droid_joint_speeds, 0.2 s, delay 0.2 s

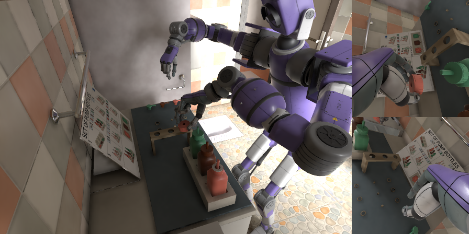R joints 133 99 -93 120 102 -68 -12, 394 -361 1065, 0 0 -100, 84 54 0, 10, tips 15 29 124, 15 65 125, 6 43 74, -10 40 65. L joints 105 37 -75 126 48 -72 5, 498 5 1049, 57 17 -81, -29 96 0, 34, tips 15 -21 124, 25 -72 126, 6 -68 124, -10 -43 56. Torso joints 434. Base. Camera 744 548 1497, -30 -76 -57, -92 40 -5

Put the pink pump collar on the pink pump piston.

[0.00, 0.00, 0.00, 0.00, 0.00, 0.00, 0.00, 0.90, 0.000, 0.000, 0.000, 0.000, 0.000, 0.000, 0.000, 0.000, 0.000, 0.000, 0.000, 0.000, -0.08, 1.06, 0.07, 0.03, 1.23, 0.80, -1.65, 0.80, 0.000, 0.000, 0.000, 0.000, 0.000, 0.000, 0.000, 0.000, 0.000, 0.000, 0.000, 0.000, 0.001, 0.000, 0.000, 0.00]
